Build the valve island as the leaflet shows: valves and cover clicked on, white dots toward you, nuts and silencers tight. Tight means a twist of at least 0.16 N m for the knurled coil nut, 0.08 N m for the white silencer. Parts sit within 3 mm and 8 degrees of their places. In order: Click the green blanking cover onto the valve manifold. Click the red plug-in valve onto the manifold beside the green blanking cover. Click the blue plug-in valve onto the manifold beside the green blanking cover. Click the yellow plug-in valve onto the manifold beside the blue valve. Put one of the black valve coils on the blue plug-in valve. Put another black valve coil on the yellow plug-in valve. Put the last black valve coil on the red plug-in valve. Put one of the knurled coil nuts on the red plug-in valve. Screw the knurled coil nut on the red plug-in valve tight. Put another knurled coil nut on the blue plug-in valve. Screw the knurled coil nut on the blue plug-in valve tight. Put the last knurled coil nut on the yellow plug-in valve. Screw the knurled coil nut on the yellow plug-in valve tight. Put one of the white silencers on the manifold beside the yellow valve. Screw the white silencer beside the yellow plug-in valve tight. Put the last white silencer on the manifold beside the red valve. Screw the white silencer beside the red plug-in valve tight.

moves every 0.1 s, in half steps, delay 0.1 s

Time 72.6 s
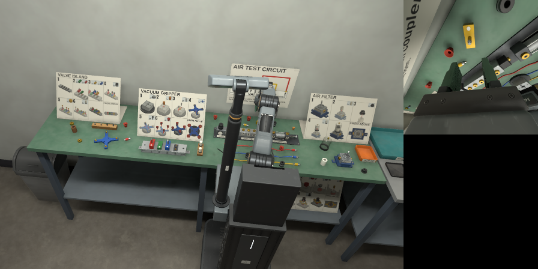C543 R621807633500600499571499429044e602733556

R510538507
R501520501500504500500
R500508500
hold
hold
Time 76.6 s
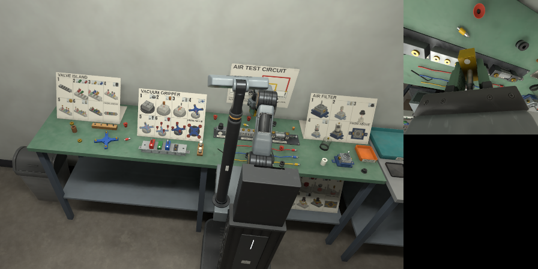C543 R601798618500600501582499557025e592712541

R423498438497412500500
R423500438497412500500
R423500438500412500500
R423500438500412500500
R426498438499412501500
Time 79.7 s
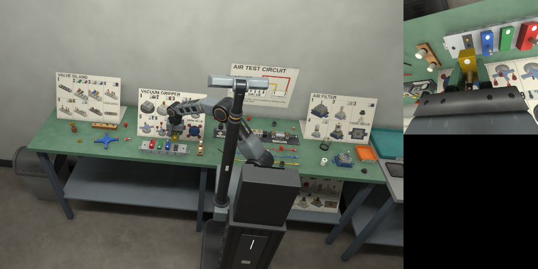C543 R481803566500600500401500510025e542715521

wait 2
R503524500
R506548497503500500500
R506562497
R503556497
R501548499
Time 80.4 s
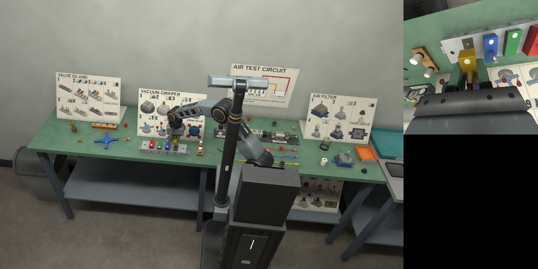C543 R482812566500600501401500510025e539718523

R500536500
R500524500
R501514501
R501510501
R501510499
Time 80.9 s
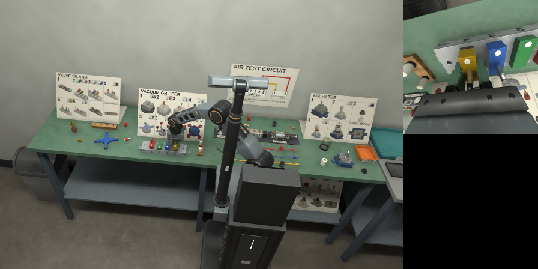C543 R482820566500600501401500510025e537721524

R500512500
R500518500
R500522500
R500522500
hold
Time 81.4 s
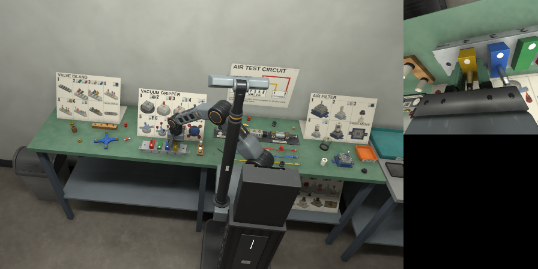C543 R482822566500600501401500510026e536722525

R500514500
R500506500
R500498500
R500496500
hold
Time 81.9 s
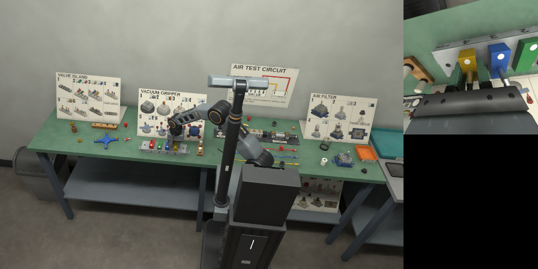C543 R482822566500600501401500510025e536722525

hold
R500498500500500500515
R500498500500500500509
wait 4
R500488500
R501466499500502500500
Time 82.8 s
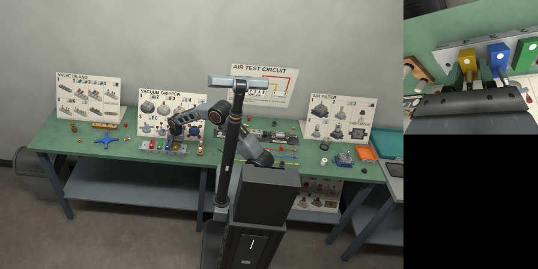C543 R482822566500600501401500510034e537721525

R511438503500514500512
R525416509500532500500
R549416519500544500500
R575436528500548500500
R593462535499550499500
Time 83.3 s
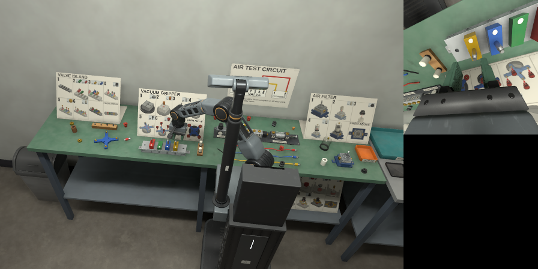C543 R489804569500600501406500533046e547711521

R600482540499550499500
R604496541500548500500
R605500540500548500500
R605500540500548500500
R604500541500548500500
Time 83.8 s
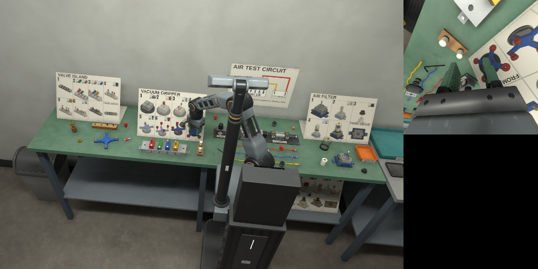C543 R513801578500600500426500568046e558705522

R604500541499548499500
R605500540499548499500
R604500541501548499500
R604500541501548499500
R604500541500548500500
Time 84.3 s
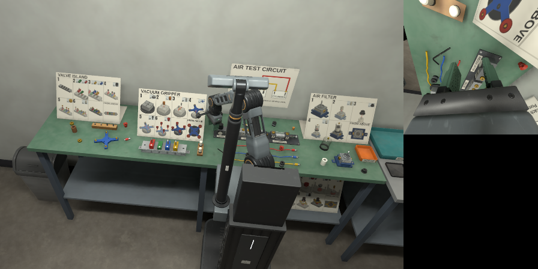C543 R543801589500600500466500594046e571703525

R605502540500548500500
R605502540500548500500
R604500541500548497500
R605500543500550497500
R604500541500550500500
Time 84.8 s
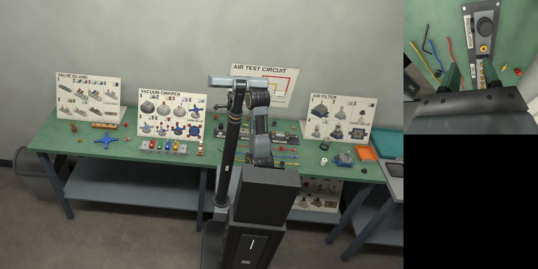C543 R570801600500600500510500600046e581704531

R605500540500548500500
R604500541501548499500
R604500541501548499500
R604500541500548500500
R605500540500548500500
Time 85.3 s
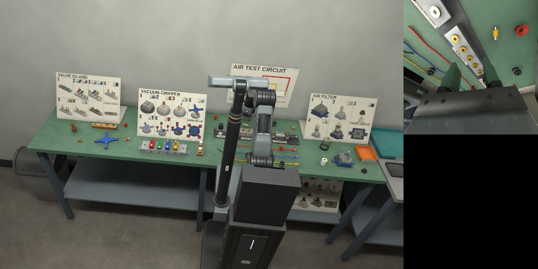C543 R598801610500600500552500585046e592710538

R605500540500548500500
R603500540501548499500
R603500540500548497500
R603504540499548499500
R603510540500548500500
